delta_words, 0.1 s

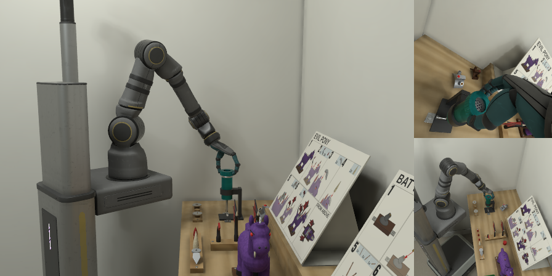R 74 361 1550, 1 100 0, 91 -1 -41, 44, tips 13 11 104, 20 67 105, 6 68 105. Base. Camera 540, 0 15 99, 100 0 0

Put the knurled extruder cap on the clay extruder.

R down 2 cw 27 close 15t501522496i499491499m500489498 B500500500
